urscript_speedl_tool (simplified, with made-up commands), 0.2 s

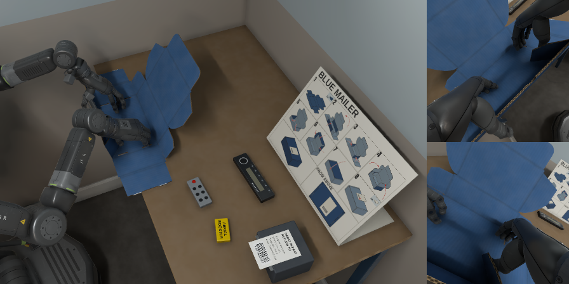R -264 1054 852, -7 98 16, 92 0 39, 54, tips 14 13 124, 21 82 125, 4 82 125, -12 83 122, -27 85 109. L -386 1052 988, -16 97 -19, -98 -18 -12, 96, tips 16 8 123, 21 -101 126, 1 -124 120, -11 -103 122, -28 -104 103. Base. Camera 1941, 0 78 62, 100 0 0

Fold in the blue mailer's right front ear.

right: speedl(in_tool([-0.158, 0.010, -0.039, 0.00, 0.00, 0.00]), a=5)
right: rq_move(112)
right: set_thumb([0.000, 0.000, 0.000])
right: set_index([0.000, 0.000, 0.000])
right: set_middle([0.000, 0.000, 0.000])
right: set_ring([0.000, 0.000, 0.000])
right: set_little([0.000, 0.000, 0.000])
left: speedl(in_tool([-0.002, 0.000, 0.000, 0.00, 0.00, 0.00]), a=5)
left: rq_move(21)
left: set_thumb([0.000, 0.000, 0.000])
left: set_index([0.000, 0.000, 0.000])
left: set_middle([0.009, 0.044, 0.003])
left: set_ring([-0.005, -0.004, 0.002])
left: set_little([0.000, 0.000, 0.000])
set_base([0.000, 0.000, 0.00])
